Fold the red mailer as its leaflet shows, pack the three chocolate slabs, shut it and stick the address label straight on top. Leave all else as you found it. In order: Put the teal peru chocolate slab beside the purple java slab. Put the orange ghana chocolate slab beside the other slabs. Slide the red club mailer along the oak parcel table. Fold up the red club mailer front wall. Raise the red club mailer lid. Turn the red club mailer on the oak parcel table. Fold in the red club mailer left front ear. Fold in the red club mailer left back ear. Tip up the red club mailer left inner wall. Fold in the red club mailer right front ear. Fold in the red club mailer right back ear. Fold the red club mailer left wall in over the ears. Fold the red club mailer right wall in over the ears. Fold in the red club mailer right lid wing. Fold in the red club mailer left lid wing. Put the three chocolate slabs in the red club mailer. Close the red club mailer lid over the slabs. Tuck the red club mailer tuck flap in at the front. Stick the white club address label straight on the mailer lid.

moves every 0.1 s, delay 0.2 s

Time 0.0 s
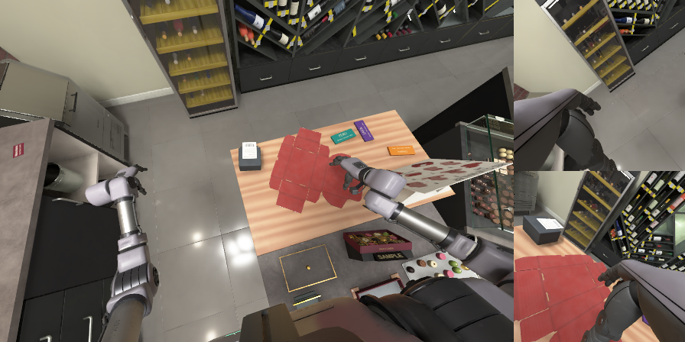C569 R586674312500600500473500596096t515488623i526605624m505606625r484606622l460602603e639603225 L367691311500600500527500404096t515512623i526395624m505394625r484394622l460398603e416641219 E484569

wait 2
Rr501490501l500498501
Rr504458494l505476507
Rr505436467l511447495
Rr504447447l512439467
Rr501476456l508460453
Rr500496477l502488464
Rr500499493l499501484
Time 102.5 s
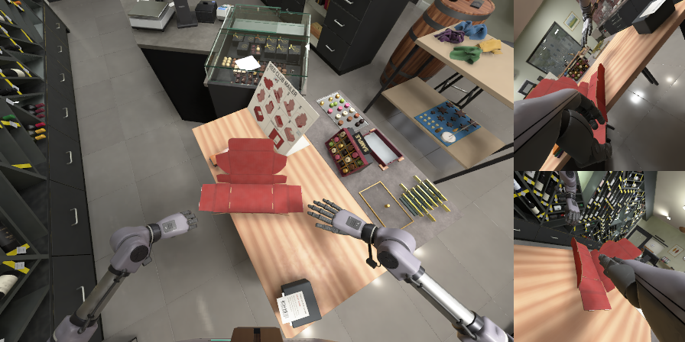C566 R569678270480597514420476555029t555604574i530643597m505653602r480644598l456622585e628607182 L427688270503597523406511468032t515477624i523430625m505430625r487430621l467429609e383625177 E500566

R492505513499494497500
R483510525498488495500
R475512532498485495500
R477513534498484493500
R478513533497483493500
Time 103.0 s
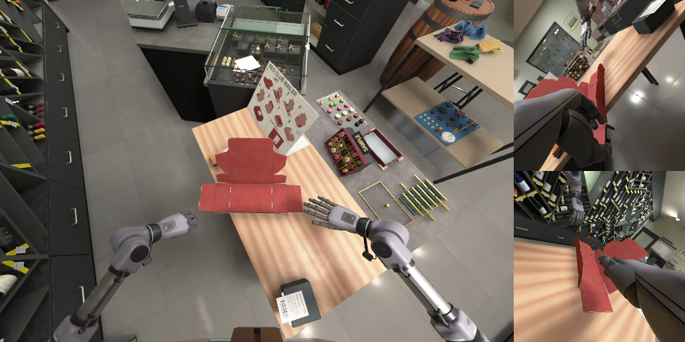C566 R565681275483598511415479549029t555604574i530643597m505653602r480644598l456622585e617624183 L427688269503597523406510468032t515477624i523430625m505430625r487430621l467429609e383625177 E500566

R477513532497483493500
R477513532497483493500
R476513532497484493500
R478517527498487494500
R482523517499491496500
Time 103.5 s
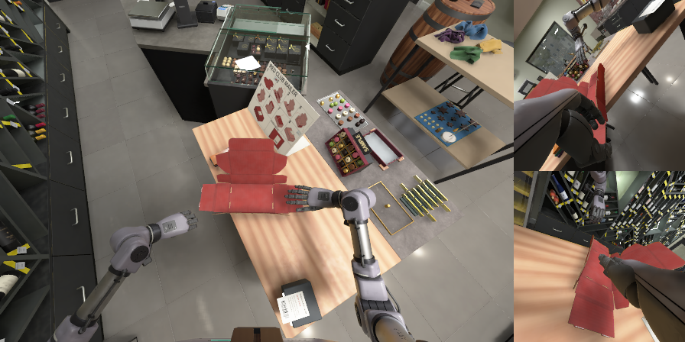C566 R553688292492600503402492520029t555604574i530643597m505653602r480644598l456622585e578652210 L427688269503597523406510468032t515477624i523430625m505430625r487430621l467429609e383625177 E500566

R485531508499495498500
R486536503
R487538500
R488538499
R490532500
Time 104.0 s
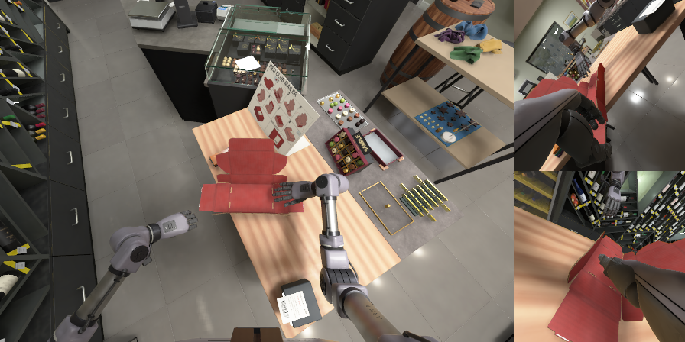C566 R544702301498600500400498505029t555604574i530643597m505653602r480644598l456622585e559653224 L427688270503597523406510468032t515477624i523430625m505430625r487430621l467429609e383625177 E500566

R493522500
R495516500
R495515500
R496511500
hold
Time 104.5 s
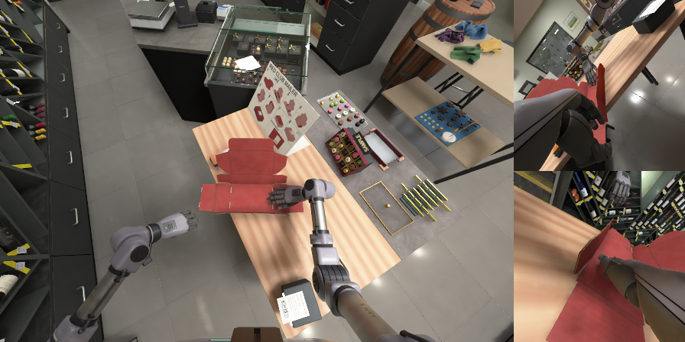C566 R539717301498600500400498506030t555604574i530643597m505655600r480644598l456622585e554652226 L427688270503597523406511468032t515477624i523430625m505430625r487430621l467429609e383625177 E500566

Ri500498502
R500505497m500495506
R500505497499500496500i500498503m500494507r500498503
R500506497
R500508497i500497504m500492510r500497504
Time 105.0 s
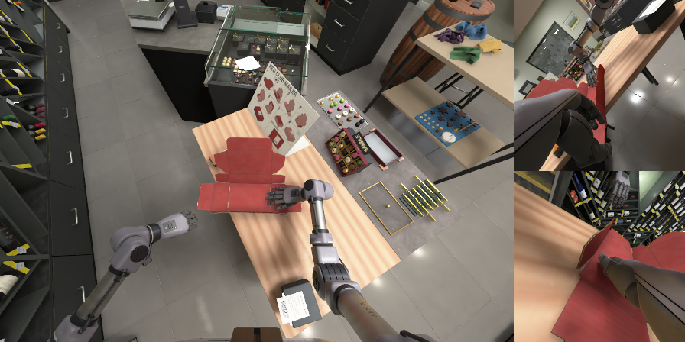C566 R537719301495600501400495506032t555604574i530644595m505658597r480646596l456622585e554652226 L427688270503597523406511468032t515477624i523430625m505430625r487430621l467429609e383625177 E500566

R500509497m500491511
R500509497m500490512
Ri499496505m500491511r500496504
Rm500490511
Ri499495505m500490512
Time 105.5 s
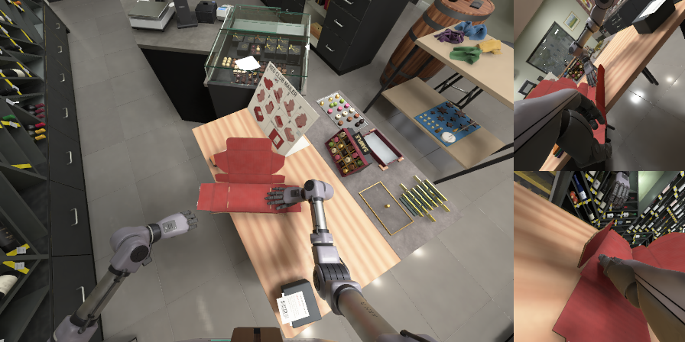C566 R537720302493600502400493505032t555604574i531645595m505658596r480647596l456622585e555652227 L427688270503597523406511468032t515477624i523430625m505430625r487430621l467429609e383625177 E500566

Rm500489513
Rm500488513r500496504
Rm500488513 Lt508496501i501493501m500497501
Ri499495505m500488513 Lt533480496i502477500m500481504r499492502l500498500
Ri499495505m500486515r501496505 Lt549461482i505451490m500457502r498477502l498490500
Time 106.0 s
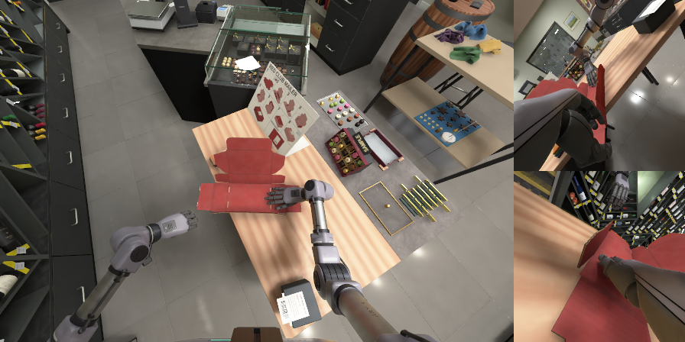C566 R537720302492600502400492505031t555604574i530644595m505657598r480645596l456622585e555652227 L427688270503597523406511468032t515477624i523430625m505430625r487430621l467429609e383625177 E500566

Ri499495506m500485515 Lt544444465i506442479m500430484r495448493l494472494
Ri499496504m500484516r501495505 Lt514439456i505452473m500442479r494438478l491459483
Ri499496505m500484516r500496504 Lt491455466i503475481m500465481r495455479l492464480
Ri499495505m500484516 Lt491479483i501490490r498479485l495478484
Ri499496505m500483516r500496504 Lt492494497i500499499m500501501l498490491
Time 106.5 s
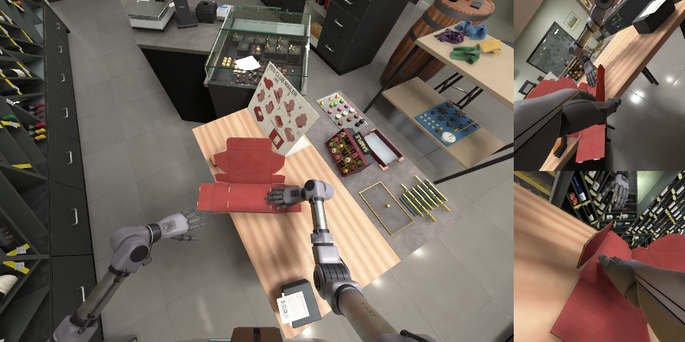C566 R537719302492600502400492505030t555604574i530643597m505656599r480644598l456622585e555652227 L427688270503597523406511468042t572422593i529368609m505363617r483381617l461403604e383625177 E500566

Lt496505508i499508508m500531516r501514510l500499499
Ri499495506m500482517 Lt489511514i497522517m500585508r506561518l507530516
Ri499496505r500496505 Lt481517516i497526518m500601466r509598488l515572505
Rm500482517 Lt478516511i498519512m500572440r507584447l516578473
Ri500497504r500497504 Lt483513508l510551451
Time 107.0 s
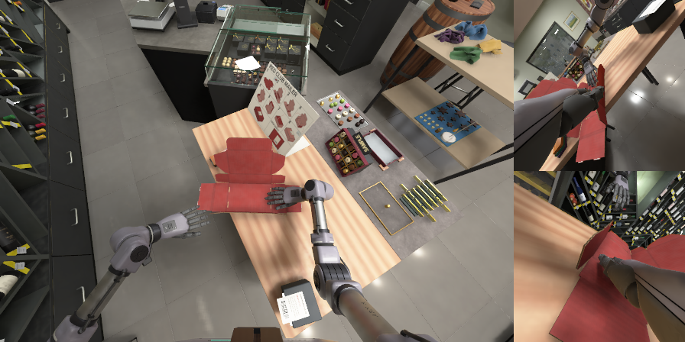C566 R536719302491600502400491505029t555604574i530642598m505655600r480643598l456622585e555652227 L427688270503597523406511468012t556405584i529367608m505388625r482379615l458387593e383625177 E500566

R503510496i500497503r500498502 Lt492506501i499506503
Ri499495505m500481517 Lt497503500m500500494l500501484
R503510496i500497503m500481518r500498502 L500501499t498501499r500499495l500500495
R503511496m500481518r500499502 L504515501503500501500
Ri500498501r500499501 L511534505508500503500l500500499
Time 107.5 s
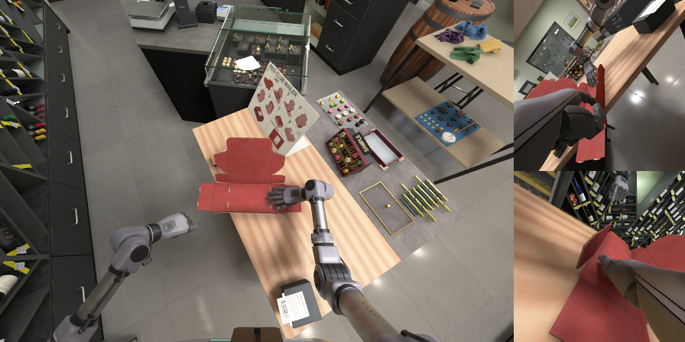C566 R536719302491600502401491505029t555604574i530642599m505655600r480644599l456622585e555652227 L427688270503597523406511468000t534421595i527389621m505460565r489463563l473464556e383625177 E500566

Ri500498501 L518542507507499502500
R503511496i500498501r501495505 L519537509
Ri500498500r500500499 L513527513501500501500
Rm500481517 L507520516
Ri500498499r500501498 L497511521
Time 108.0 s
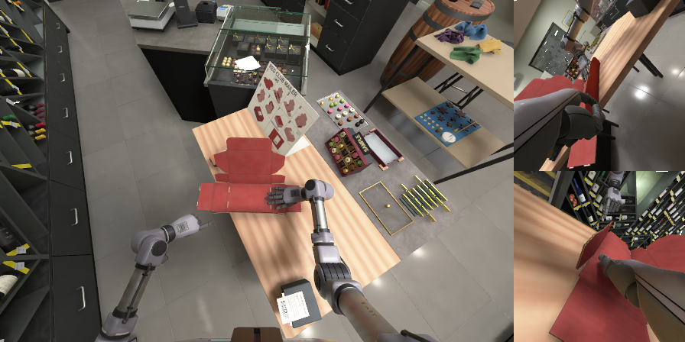C566 R536719302491600502401491505029t555604574i530642599m505654601r480643600l456622585e555652227 L433703273501595531406511468000t532422595i526390621m505460564r489462559l473464554e406641175 E500566

Ri500497501r500500498 L489502527
Ri500499500m500480518r500500498 L490497532499501500500
R503511496m500479519r500500498 L498496534497501499500
Ri500499502r500500498 L508496534493503498500
Ri500500501m500478519r500500498 L516496532488506497500
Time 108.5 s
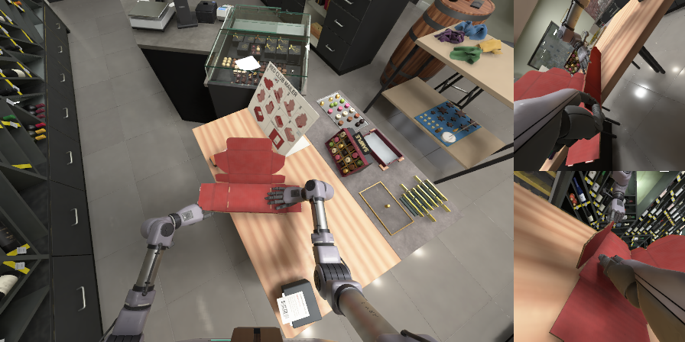C566 R536719302491600502401491505029t555604574i530641597m505655600r480644599l456622585e555652227 L432709287501595531406511469000t532422595i526390621m505460564r489462559l473464554e412648188 E500566

R503511496i500499502r500500497 L523496526485508496500
Ri500498502m500477520r500501496 L529497520485509496500
Ri500498503r500501496 L533499512485510497500
Rm500476521r500502495 L534502505485511498500
R503511496m500475521r500499502 L532505495486511498500i500498499
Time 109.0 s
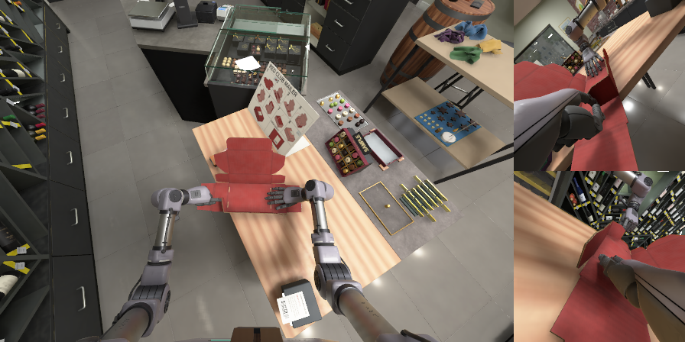C566 R537720302491600502401491505030t555604574i530642596m505655599r480645596l456622585e555652227 L442707301509599510403511478000t532422595i526391622m505460564r489462559l473464554e424652216 E500566

Rm500475522r500498504 L530508488486511499500
Ri500497504m500474522r500498504 L520507487490508499500
Rr500498503 L510504493495504500500i500498500
R502512495m500473523r500499501 L502502496498501500500
Ri500498503m500472523r500499501
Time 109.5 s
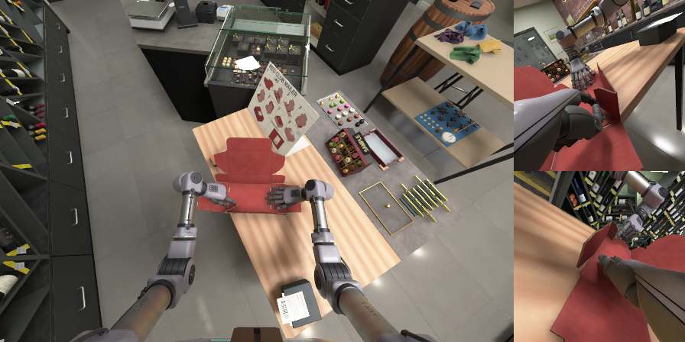C566 R537720302491600502401491504030t555604574i530643596m505656599r480645596l456622585e555652227 L458709299512598484401511494000t532422595i526390621m505460564r489462559l473464554e438651231 E500566

Rr500499502 L496499500501499500500
Rr500500501 L492498503503498501500i500499499
Rm500471524r500499502 L485496507507494501500i500499499
Ri500498502r500500501 L476494509511491501500
Ri500499502 L469494505513489502500i500501500
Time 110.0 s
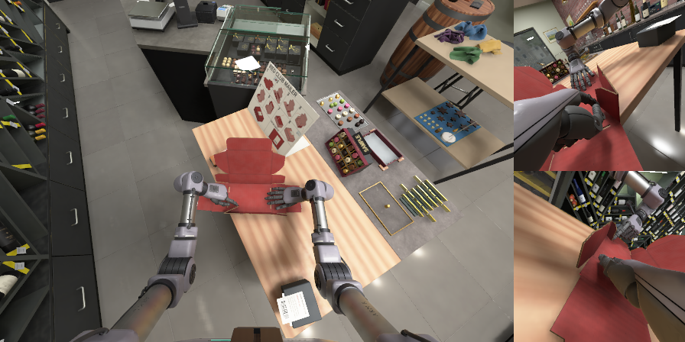C566 R536720302490599502401490504030t555604574i530643597m505655600r480645597l456622585e556652227 L457709299511598484401510494000t532422595i527388621m505460564r489462559l473464554e438651231 E500566

L466496499514489502500i500502501
Ri500498502r500498503 L466499490515490502500
Ri499497503r500497504 L467502484515490503500
L478502485511493503500
Ri500498502 L491501493
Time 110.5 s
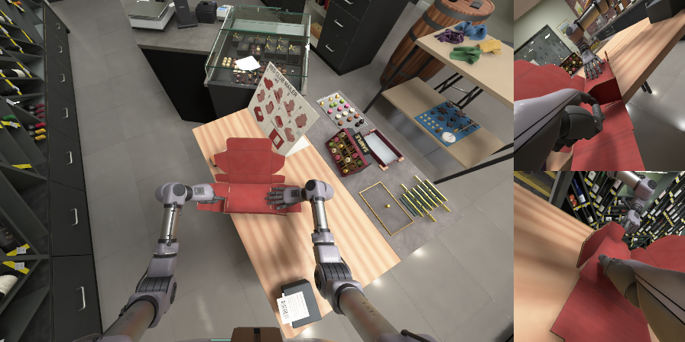C566 R536720302490599502401490504030t555604574i530644597m505655600r480645597l456622585e556652227 L442707302509599510403511478000t532422595i527389621m505460564r489462559l473464554e424652215 E500566

R504512496r500496503
Rr500501498
Rm500471523
Rr500501497
Rr500501497 L500500498
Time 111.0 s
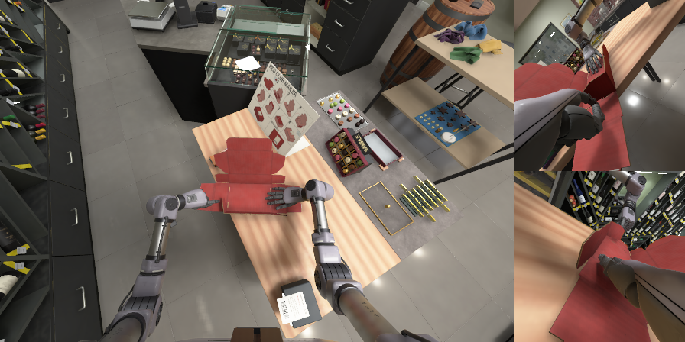C566 R536720302490599503401489504029t555604574i530643597m505654601r480644599l456622585e556652227 L436707299505598520404510473000t532422595i526390621m505460564r489462559l473464554e418651206 E500566

Rr500501497
Rr500501496
hold
hold
Rr500500499 L488501510493497500500
Ri500499501r500499503 L477502522486494500500
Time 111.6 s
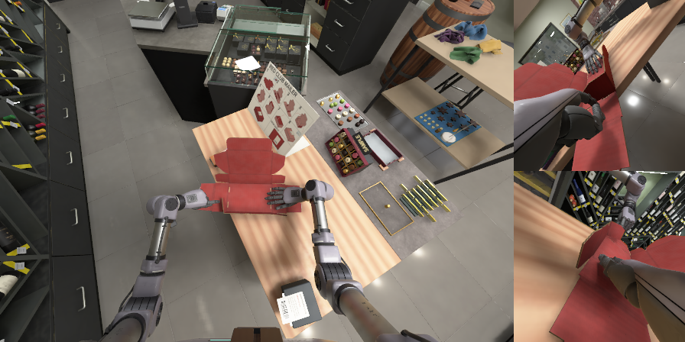C566 R536720302490599502401490504030t555604574i530643597m505655600r480645597l456622585e556652227 L436707298505598520404510473000t532422595i526390621m505460564r489462559l473464554e418651206 E500566

Rr500499503 L472500529483493501500
Rr500498503 L475500528483492501500
Rr500499501 L483499533484491502500
Ri500499502 L491498539484490503500
Rr500499502 L499497543486490503500
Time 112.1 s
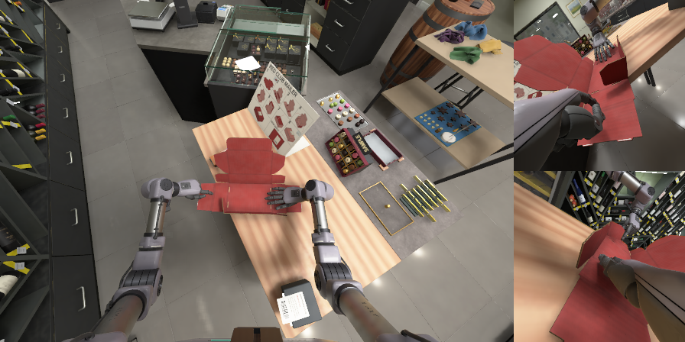C566 R536720302490599502401490504030t555604574i530643597m505655600r480644597l456622585e556652227 L426707309504600497408503462000t532422595i526390621m505460564r489462559l473464554e416648226 E500566

Rr500499502 L503497543487490504500
Ri499497503r500499501 L510497536488490505500
Ri499496504r500501500 L519498527490489505500
Ri499497503 L528501510493488505500
Ri500499501m500470523 L535502498496488506500
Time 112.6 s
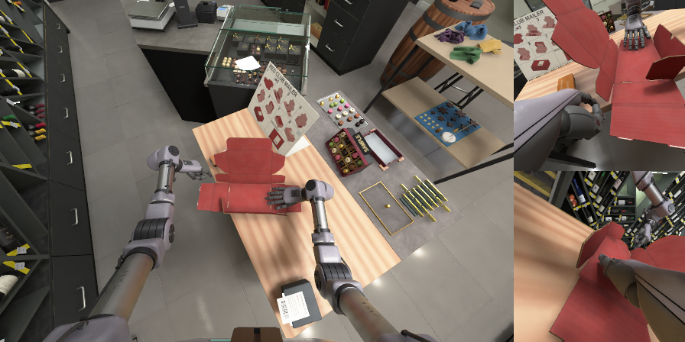C566 R536720302490599502401490504030t555604574i530643597m505654601r480644598l456622585e556652227 L425706330502596472417486447000t532422595i526390621m505460564r489462559l473464554e425633260 E500566

L526502487498491505500
L512501482499494503500
Rr500499501 L498499475499497502500
Rr500500499 L493498467
Rm500471523r500499500 L494499463501502499500t501502503
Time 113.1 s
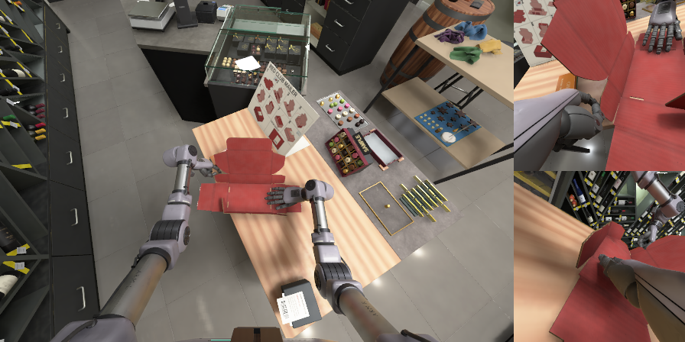C566 R536720302490599502401490504030t555604574i530643597m505654601r480645597l456622585e556652227 L437705329500594465429475434000t532421593i526390621m505460564r489462559l473464554e435638255 E500566

Rr500500499 L499499464504505498500t501503504
Rr500500501 L506499471507509496500
Rm500471523 L511500478509512494500t500501501
Rm500471523 L515501486510513493500i500501500
Rr500500499 L520501491511512493500t500499499
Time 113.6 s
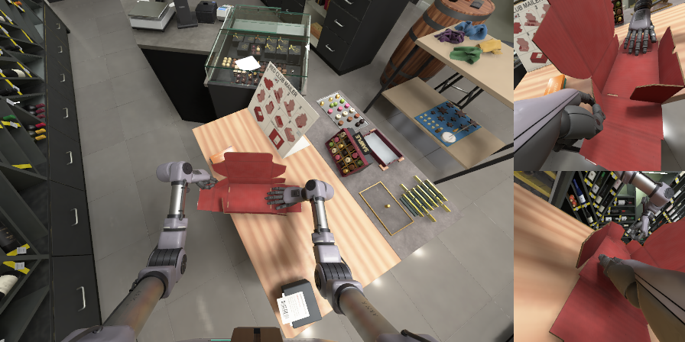C566 R536720302490599502401490504030t555604574i530643597m505655600r480645597l456622585e556652227 L437703313500596471425481437000t533422595i527389621m505460564r489462559l473464554e431649235 E500566

Rm500472523r500500499 L527503495513510494500
L532505500515508496500
Rr500499500 L533509507516505497500
Rr500501498 L529511513516503498500
Rr500501498 L521510513513502498500i500498499
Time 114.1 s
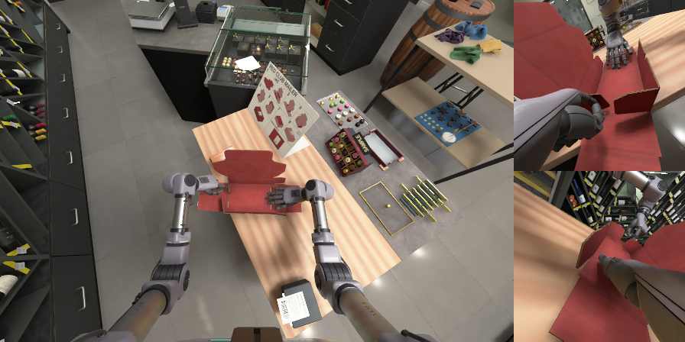C566 R536720302490599502401490504030t555604574i530643597m505655600r480644598l456622585e556652227 L449705311506600493413502451000t533422594i526391622m505460564r489462559l473464554e435652226 E500566

Rr500501498 L513508509509501499500
Rr500501498 L505504504
Rr500501497 Li500499500
Ri499498502r500501497 L498500498
Rr500501496 L496498496498500500500
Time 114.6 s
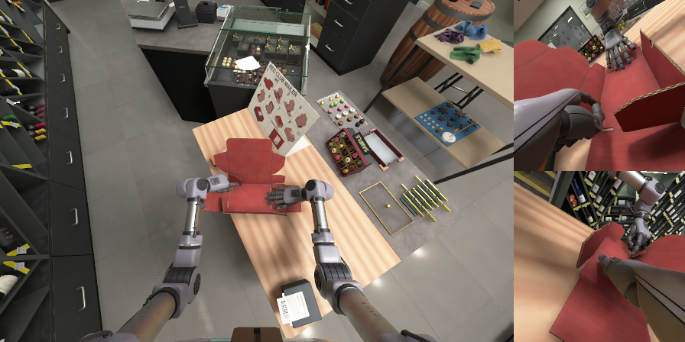C566 R536720302490599502401490504030t555604574i530643597m505655600r480644598l456622585e556652227 L460709317509599512412514455000t533422594i526390621m505460564r489462559l473464554e442653224 E500566

Rr500502495 L487494489492499501500i500499500
Rr500502494 L478489483486498502500
Rr500501500 L470490484483496502500
Rr500500501 L467492490483495502500
L468495498484493504500i500501500
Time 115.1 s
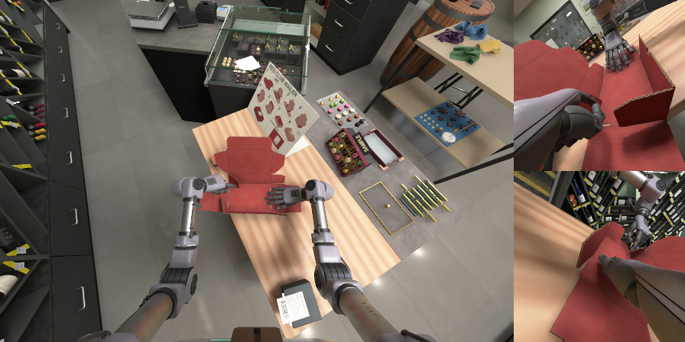C566 R536720302490599502401490505030t555604574i530643596m505655600r480646594l456622585e556652227 L454706313508600502412508453000t533422594i527389621m505460564r489462559l473464554e439653224 E500566

Rr500498503 L471497502486491505500
Rm500471524 L477497501493494502500
L480497497500499498500
Rr500499501 L482495493506503494500
Ri499497503 L483493491511506491500
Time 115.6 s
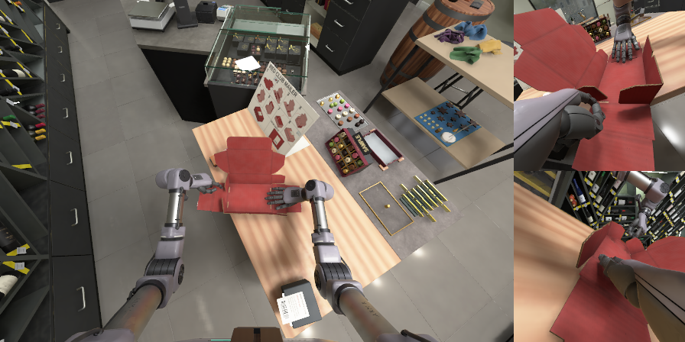C566 R536720302490599502401490504030t555604574i530643596m505655600r480646596l456622585e555652227 L439703310504598478418491443000t533422594i526390621m505460564r489462559l473464554e429650230 E500566

Rm500470524 L484493490513508490500
L484492490513508490500
Ri499497504 L485492491512508489500
Ri499498503m500470524 L485492492512508489500
Ri499497504 L486492492512508489500
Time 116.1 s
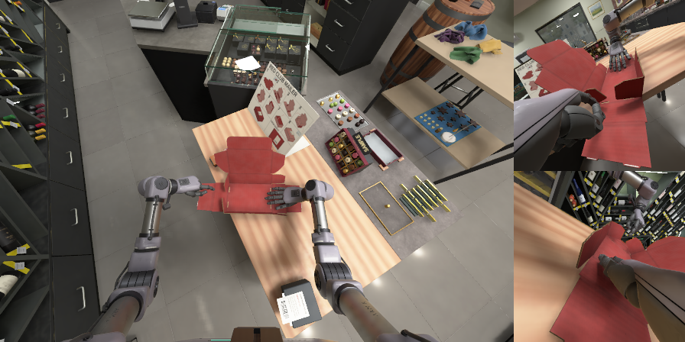C566 R536720302490599502401490505030t555604574i530643597m505655600r480645597l456622585e556652227 L430699307517598496413513453000t533422594i526390621m505460564r489462559l473464554e411648221 E500566

Ri499497503 L487492492512508489500
L492495495508505493500
L496498497
hold
Rm500470524
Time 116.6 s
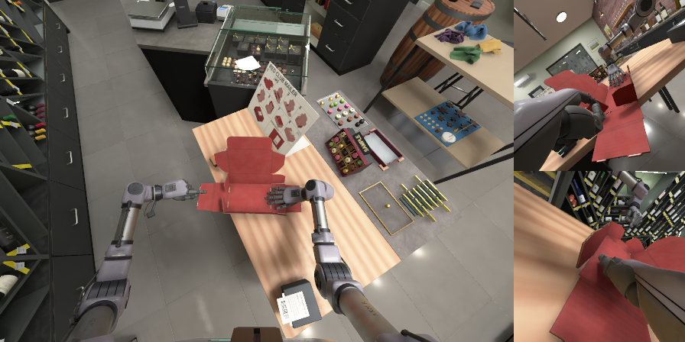C566 R536720302490599502401490505030t555604574i530643597m505655600r480645597l456622585e556652227 L424695304535593512412537470000t533422594i526390621m505460564r489462559l473464554e398641217 E500566

hold
Lt503498500i501495498m500501504
Lt513492497i501486493m500498530r501503515l500501505
Lt520485492i503475484m500460560r499482551l500496529
Lt519480484i503474480m500401544r495429558l493461549
Lt508481483i502482484m500390508r491394525l484422533
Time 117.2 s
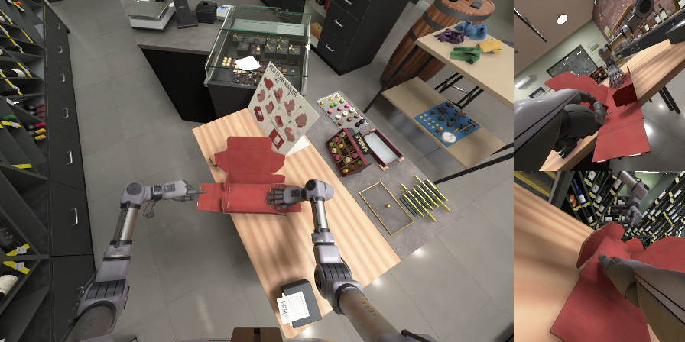C566 R536720302490599502401490505030t555604574i530643597m505655600r480645597l456622585e556652227 L424695304535593512412537470000t541418594i527381617m505463582r489465567l473465557e397641217 E500566

Lt502488487m500423479r492413494l483419504
Lt501495494i500496496r496459481l490452486
Lt499498498i500498498m500492492r499490492l497485488
L498502498t499499499r499493493l499496496
Ri499497504 L484511492499500503500l499495494
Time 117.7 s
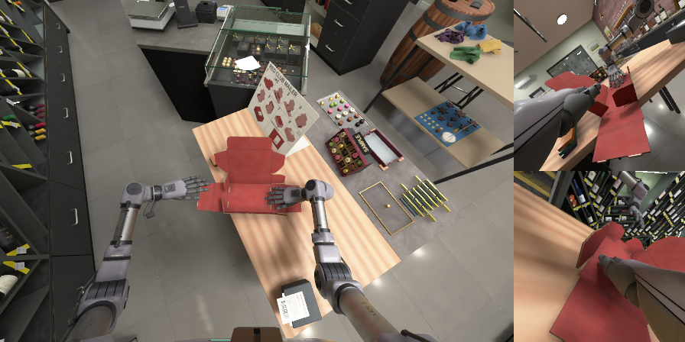C566 R536720302490599502401490504030t555604574i530643597m505655600r480645597l456622585e556652227 L424695304535593512412537470029t557397575i530357598m505349604r481362604l457383591e397641217 E500566

L469522485498499506500
Ri499498503 L461528481497499507500
L459530480497499508500l500499499
L460529481497499508500
L462529481497498508500
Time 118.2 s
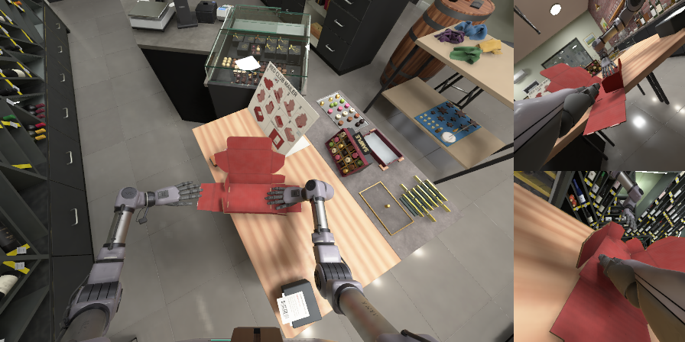C566 R536720302490599502401490505030t555604574i530643597m505655600r480645597l456622585e556652227 L411704298528596510410529468029t555396574i530357597m505347602r480356598l456378585e394639215 E500566

L471534486
L483541491
L498541497501500499500
L508535501501500497500
L519526504501500496500
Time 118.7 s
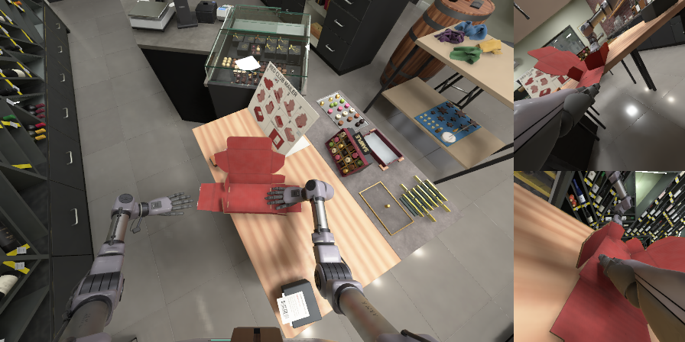C566 R536720302490599502401490505030t555604574i530643597m505655600r480645597l456622585e556652227 L396723291520598507409521466029t555396574i530357597m505347602r480356598l456378585e395639221 E500566

L531514508501500497500
Ri499498502 L532503507
L526492505500499499500
L516481502500498499500
Ri499498502 L509474498500497500500
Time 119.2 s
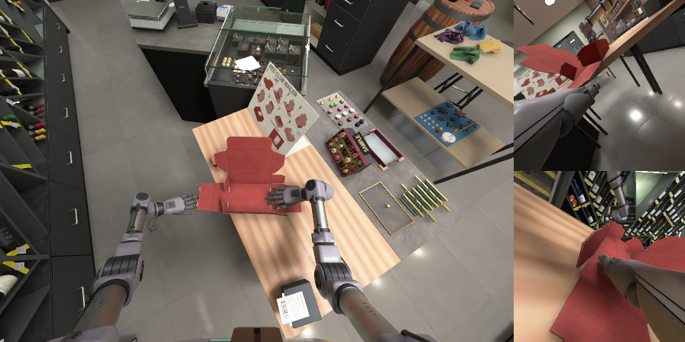C566 R536720302490599502401490504030t555604574i530643597m505655600r480645597l456622585e555652227 L409731295525596510410527466029t555396574i530357597m505347602r480356598l456378585e404641232 E500566

L505476497
L502488497500499499500
hold
Li500499499
hold
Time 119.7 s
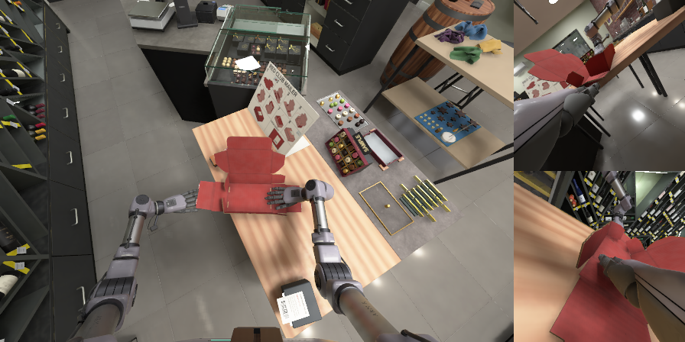C566 R536720302490599502401490505030t555604574i530643597m505655600r480645597l456622585e556652227 L413722295525596510411527463029t555396574i530357597m505347602r480356598l456378585e401643218 E500566

L502494500500501501500
L507483501499504503500i500499499
L510476502498506505500i500499498
L512475504498507504500
L515478505499508502500
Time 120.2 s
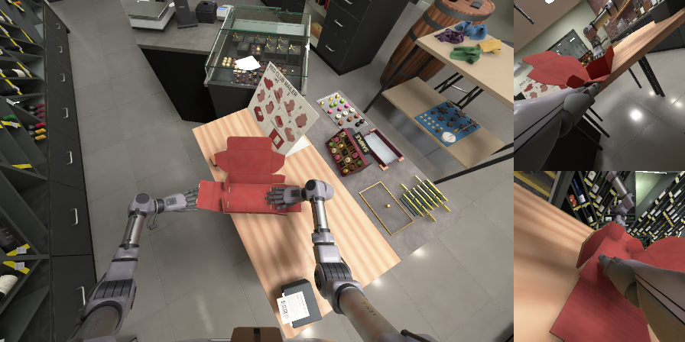C566 R536720302490599502401490505030t555604574i530643597m505655600r480645597l456622585e556652227 L415717296523597509409524466029t555396574i530357597m505347602r480356598l456378585e401644216 E500566

L517481506500509501500i500499498
L519483507500510500500i500500499
L520486507500509500500i500501500
L522488507500509500500i500500501
L523490506500509500500i500501502m500498498
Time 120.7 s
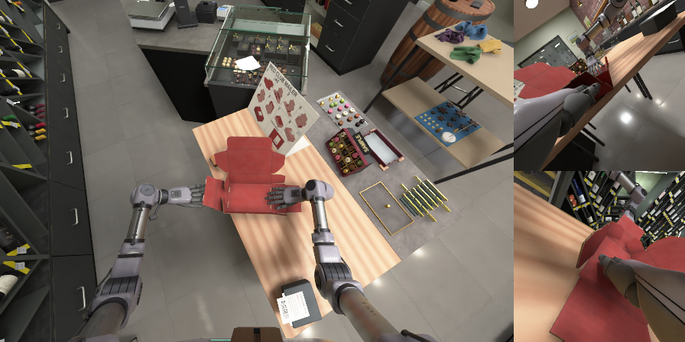C566 R536720302490599502401490505030t555604574i530643597m505655600r480645597l456622585e556652227 L423706299520598504404521481029t555396574i530357596m505348604r480356598l456378585e404645218 E500566

L519493505499507500500m500498497
Li500500501
L501499500500501500500
Lm500497497
L500500499i500500499m500498498
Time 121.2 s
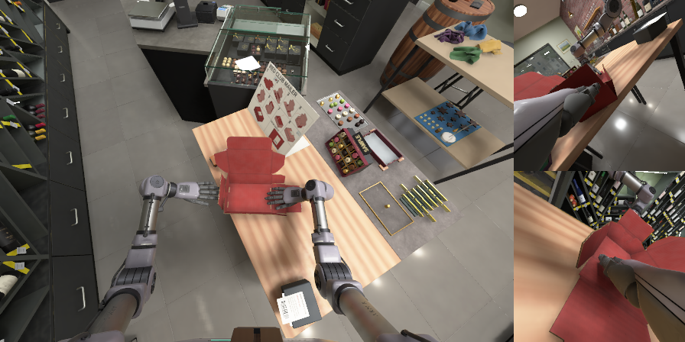C566 R536720302490599502401490504030t555604574i530643597m505655600r480645597l456622585e556652227 L432702302520598502402521492029t555396574i530357597m505348603r480356598l456378585e411647224 E500566

L491501499i500499498m500498498
L475501499
L461499500i500499498
L456497500500500499500
L457493500i500498497
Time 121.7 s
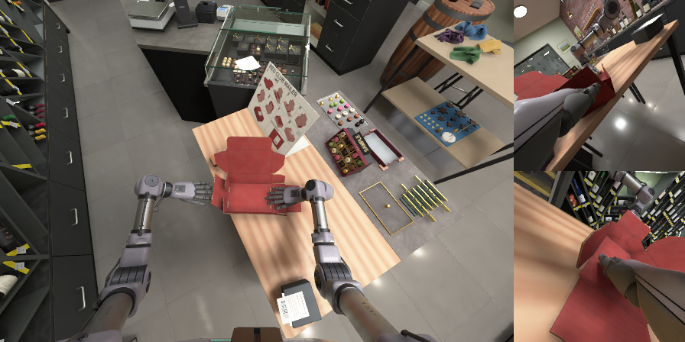C566 R536720302490599502401490505030t555604574i530643597m505655600r480645597l456622585e555652227 L425702302520598502402521492029t555396574i530358599m505346601r480356598l456378585e408645225 E500566

L457487500500500499500i500498497m500501500
L474480500500501500500m500501501
L500473501500502502500
L525473501498504504500
L538480501496505507500
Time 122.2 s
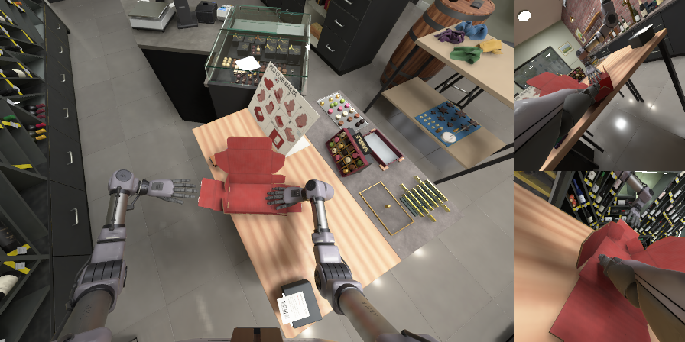C566 R536720302490599502401490504030t555604574i530643597m505655600r480645597l456622585e556652227 L406695303522598502403522493028t555396574i530360601m505346601r480356598l456378585e396637229 E500566

L545489502495505509500
L550495502495505511500
L549500502494505511500
L549504503494505511500
L548510503495505510500
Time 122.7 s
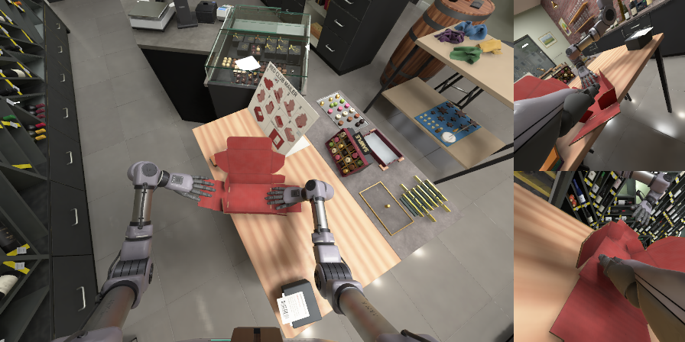C566 R536720302490599502401490504030t555604574i530643597m505655600r480645597l456622585e556652227 L428687304506600494400506501028t555396574i530360601m505346602r480356598l456378585e409644230 E500566

L546518502496504509500
L542524501497504509500
L539527502497503508500
L534530501498502507500
L525533500499502505500
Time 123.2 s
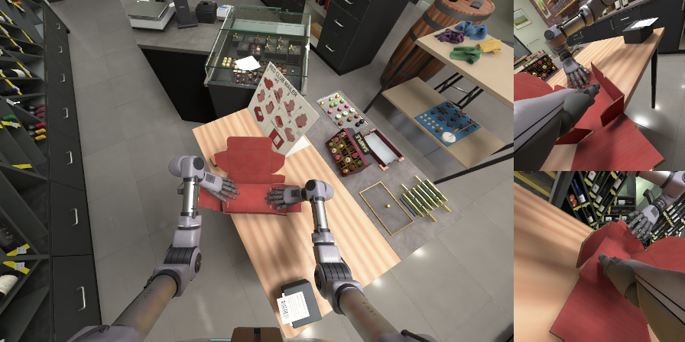C566 R536720302490599502401490504030t555604574i530643597m505655600r480645597l456622585e556652227 L452696305488598486401489509028t555396574i530360601m505346602r480356598l456378585e442648239 E500566

L515530499500501504500
L508523499
L504517499501500501500
L503514499
R504509495 L503512498
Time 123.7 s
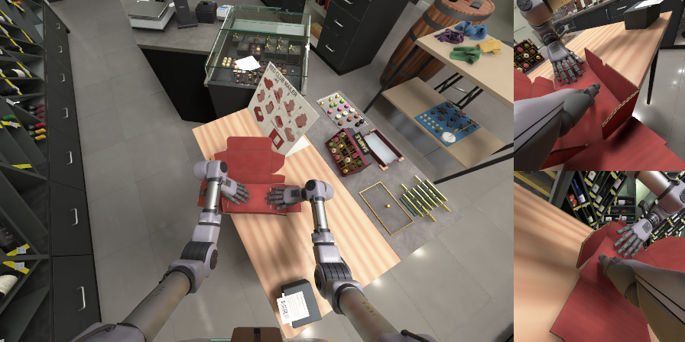C566 R536720302490599502401490505030t555604574i530643597m505655600r480645597l456622585e555652227 L462711306480597484402481511028t555396574i530360601m505346602r480356598l456378585e455646242 E500566

R504503495i499499502 Lm500503503
R504498495i499499502 Lm500503504
R505495496i500501500 L502506497499499505500
R509485496i500501499m500474518 Lr500502503
R516470496i500501498m500475516
